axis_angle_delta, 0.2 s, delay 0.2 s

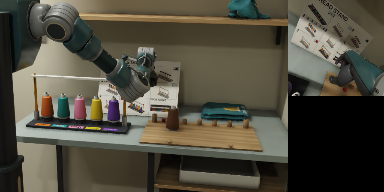R 629 -353 154, 0 8 -100, 100 -8 0, 28, tips 15 17 124, 16 76 125, 7 43 74, -10 40 66, -21 39 59. Base. Camera -1100 -611 602, 96 14 -26, 15 -99 2

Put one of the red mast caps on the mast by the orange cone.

position: 0.8 -7.3 -6.8; rotation: -0.66 0.00 -0.75 3.0; gripper: 2.9; thumb: 0.0 -0.1 0.0; index: -0.1 0.1 0.0; middle: 0.0 0.0 0.0; ring: 0.0 0.0 0.0; little: 0.1 0.0 0.0
base: 0.0 0.0 0.0
